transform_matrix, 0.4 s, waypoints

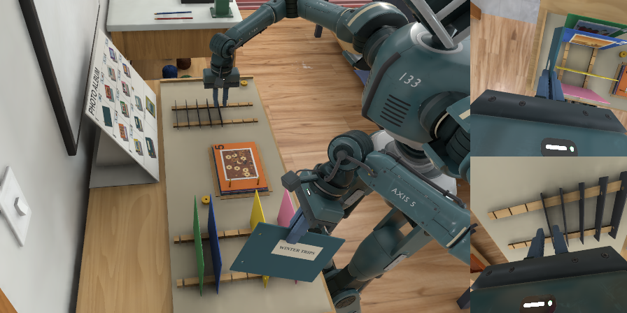R 434 -377 61, 1 0 -100, 100 -8 1, 18. L 447 283 235, 39 9 -92, -9 -99 -14, 3. Base. Camera 698 691 884, -21 -69 -70, -97 25 5
right matrix: 0.078 0.997 0.007 0.434 0.997 -0.078 0.004 -0.377 0.005 0.007 -1.000 0.061; gripper: 0.018
left matrix: 0.918 -0.089 0.385 0.447 -0.134 -0.987 0.092 0.283 0.372 -0.136 -0.918 0.235; gripper: 0.003
base: 0.000 0.000 0.000

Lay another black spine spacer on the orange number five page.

right matrix: 0.078 0.997 0.007 0.434 0.997 -0.078 0.004 -0.378 0.005 0.007 -1.000 0.036
left matrix: 0.918 -0.089 0.386 0.447 -0.134 -0.987 0.092 0.283 0.372 -0.136 -0.918 0.235; gripper: 0.000
